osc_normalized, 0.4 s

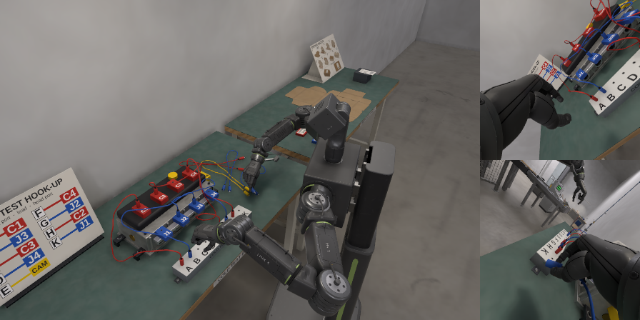R 379 -56 108, 1 32 -95, 8 95 32, 2, tips 14 31 105, 13 53 106, 6 38 53, -8 36 47, -18 35 43. L 380 429 235, 30 12 -95, -92 29 -25, 15, tips 12 -20 104, 13 -58 105, 5 -36 62, -8 -34 56, -18 -33 50. Base. Camera -22 1124 1137, 30 -76 -58, -93 -37 1

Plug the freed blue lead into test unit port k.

[0.036, 0.162, 0.027, 0.017, -0.358, 0.255, 1.00, 0.000, 0.000, 0.000, 0.000, 0.000, 0.000, 0.000, 0.000, 0.000, 0.000, 0.000, 0.000, 0.000, 0.000, 0.000, -0.001, 0.002, -0.001, 0.000, 0.000, 0.000, 0.63, 0.000, 0.000, 0.000, 0.000, 0.000, 0.000, 0.000, 0.000, 0.000, 0.000, 0.000, 0.000, 0.000, 0.000, 0.000, 0.000, 0.000, 0.000]
